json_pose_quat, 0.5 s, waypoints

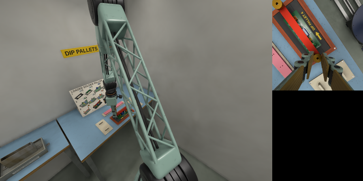R 621 -204 87, 0 0 -100, -73 68 0, 24. Base. Camera 38 143 803, 55 -62 -56, -75 -66 0
{"arm": {"position": [0.621, -0.204, 0.087], "rotation": [0.001, -0.398, 0.917, 0.000], "gripper": 0.024}, "base": [0.000, 0.000, 0.000]}

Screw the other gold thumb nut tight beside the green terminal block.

{"arm": {"rotation": [0.000, -0.002, 1.000, -0.001], "gripper": 0.019}}
